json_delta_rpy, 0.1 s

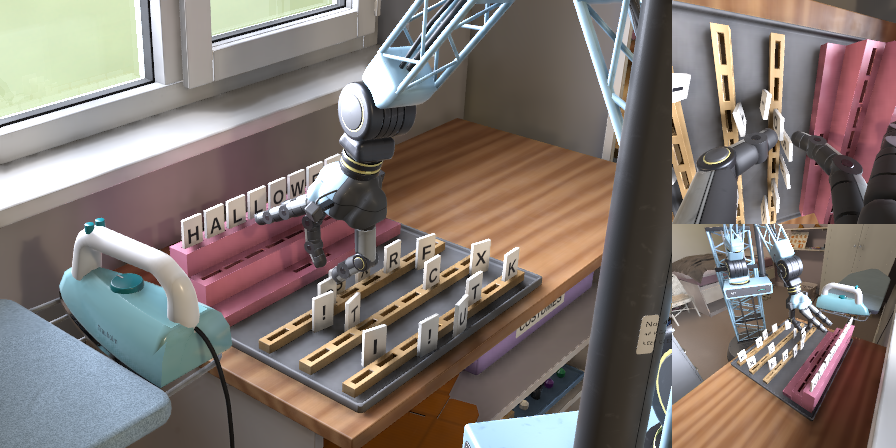R 690 271 100, 21 17 -96, 76 59 28, 17, tips 0 -21 176, 30 127 155, 0 20 178, -30 127 155. Camera -621 545 823, 88 -19 -44, -20 -98 2

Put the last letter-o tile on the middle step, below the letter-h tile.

{"arm": {"position": {"x": -0.1, "y": 0.3, "z": -5.5}}}
